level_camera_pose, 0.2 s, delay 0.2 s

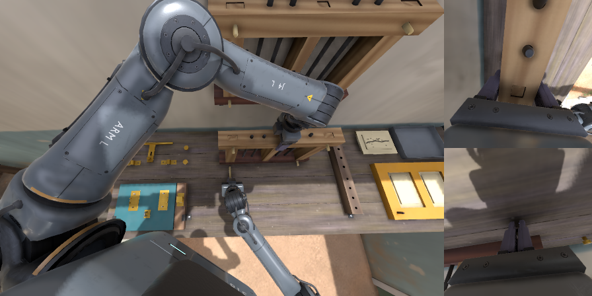R 44 793 108, -3 86 50, -100 -1 -4, 9. L 221 551 235, 0 100 0, 3 0 -100, 64. Base. Camera 812, 0 94 34, 100 0 0
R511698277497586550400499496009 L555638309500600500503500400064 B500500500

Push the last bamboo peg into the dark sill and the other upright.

R511698279498586551400499497000 L555638309500600500503500400054
